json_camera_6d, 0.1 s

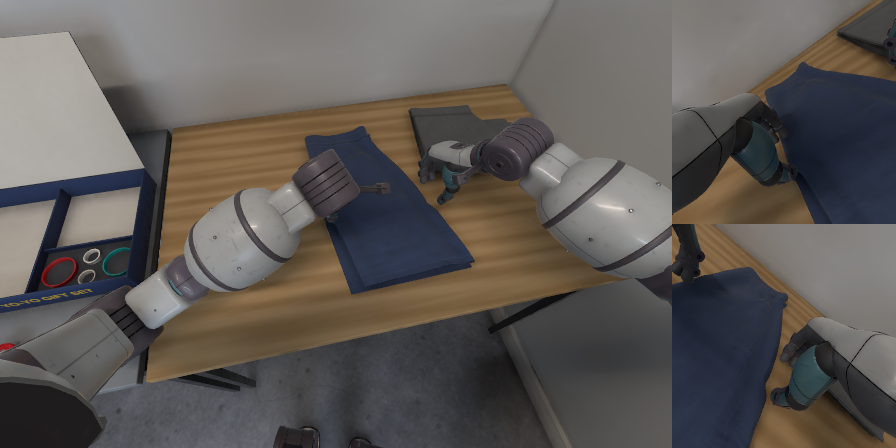R 247 -92 762, 0 54 84, -36 -79 50, 52, tips 22 22 153, 30 94 154, 6 95 155. L -18 -49 727, 0 52 86, 20 84 -51, 51, tips 21 -22 153, 30 -94 155, 6 -94 155. Base. Head 10 58. Camera 645, 0 -52 -85
{"right": {"position": [0.247, -0.092, 0.762], "rotation": [-0.934, 0.299, -0.195, -0.357, -0.787, 0.503], "gripper": 0.052, "thumb": [0.022, 0.022, 0.153], "index": [0.030, 0.094, 0.154], "middle": [0.006, 0.095, 0.155]}, "left": {"position": [-0.018, -0.049, 0.727], "rotation": [0.981, -0.167, 0.102, 0.196, 0.841, -0.505], "gripper": 0.051, "thumb": [0.021, -0.022, 0.153], "index": [0.030, -0.094, 0.155], "middle": [0.006, -0.094, 0.155]}, "base": [0.000, 0.000, 0.000], "head": [0.175, 1.020]}

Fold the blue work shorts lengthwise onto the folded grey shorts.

{"right": {"position": [0.247, -0.093, 0.762], "rotation": [-0.934, 0.299, -0.195, -0.357, -0.787, 0.503], "gripper": 0.052, "thumb": [0.022, 0.021, 0.153], "index": [0.030, 0.094, 0.155], "middle": [0.006, 0.095, 0.155]}, "left": {"position": [-0.018, -0.050, 0.727], "rotation": [0.981, -0.167, 0.101, 0.196, 0.840, -0.506], "gripper": 0.052, "thumb": [0.021, -0.022, 0.153], "index": [0.030, -0.093, 0.155], "middle": [0.006, -0.094, 0.155]}, "base": [0.000, 0.000, 0.000], "head": [0.174, 1.020]}
